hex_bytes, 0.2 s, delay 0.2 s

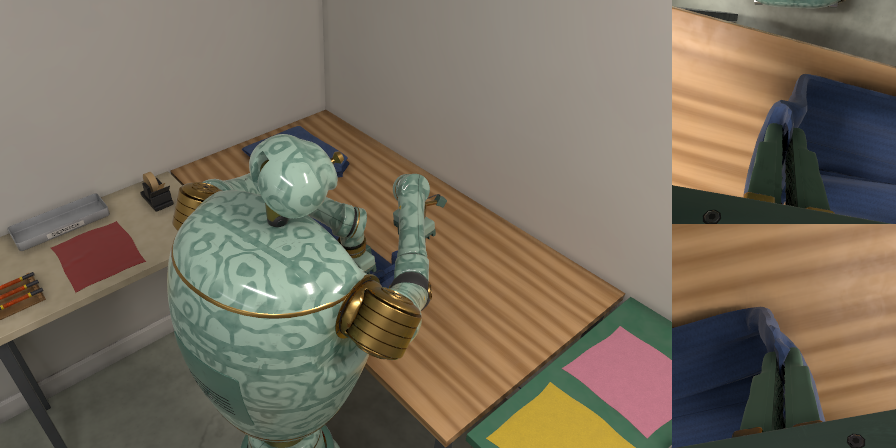R 201 1076 1185, 13 99 1, 62 -8 -78, 4. L 38 1076 1054, 10 99 -2, -63 8 78, 5. Base. Camera 1245, -1 64 77, 100 2 0

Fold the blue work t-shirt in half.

800800800800800800FFF800800800800800800FFF862A197FC
